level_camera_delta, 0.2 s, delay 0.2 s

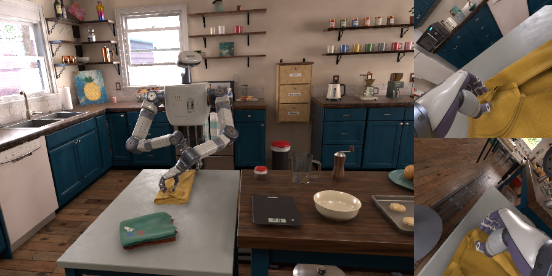R -111 646 1645, -7 100 1, 100 7 -5, 27, tips 15 26 124, 21 68 125, 4 68 125, -13 68 121, -28 70 109. L -223 641 1347, -10 99 1, 99 10 -4, 27, tips 15 -26 125, 21 -68 126, 4 -68 126, -12 -68 121, -28 -70 109. Base. Camera 1481, -1 27 96, 100 4 0

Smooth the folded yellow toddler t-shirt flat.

R499497500500500512510t500494500i500506500m500506500r500506500l500507500 L502498501500500512511t500506500i500495500m500494500r500494500l500494500
